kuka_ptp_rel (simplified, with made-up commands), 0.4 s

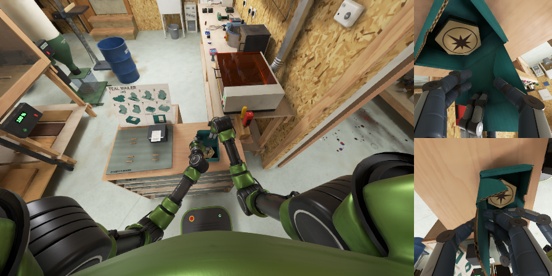R joints -14 8 104 -5 -69 -152, 570 -71 1025, 5 25 -97, -99 14 -2, 0, tips 0 -7 144, 12 6 145, -12 7 146. L joints -39 -7 103 -59 -53 -71, 533 -28 1004, 62 -37 -69, 71 64 30, 39, tips 0 28 145, 12 -28 147, -12 -28 147. Torso joints 770. Base. Camera 99 -6 1761, 52 -5 -85, -9 -100 0

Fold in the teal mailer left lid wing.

R: PTP_REL {A1 0.06, A2 0.06, A3 -0.12, A4 0.06, A5 0.04, A6 -0.05}
L: PTP_REL {A1 -1.84, A2 -4.23, A3 4.03, A4 -1.00, A5 -1.48, A6 1.33}
L: GRIP(43.3)
L: SET_thumb({thumb_x 0.0, thumb_y 1.3, thumb_z 0.4})
